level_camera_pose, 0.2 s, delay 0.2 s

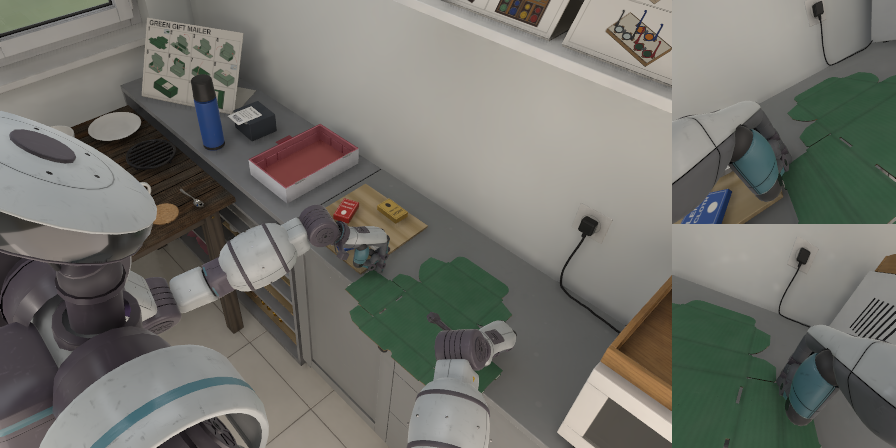R 350 1141 737, 8 97 22, 89 -17 43, 0, tips 30 54 100, 26 60 154, 8 54 93. L 105 1142 1015, 24 97 -6, -83 17 -54, 0, tips 30 -55 100, 26 -56 152, 8 -54 93. Base. Camera 1958, -1 69 72, 100 1 0
R587785434508597522589483543000t500500500i500500500m500500500 L526785504524597494417517446000t500500500i500500500m500500500 B500500500

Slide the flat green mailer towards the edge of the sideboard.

R587785435508597522588483544000t500501500i500498499 L526786504523597494417516446000i500501499m501500501
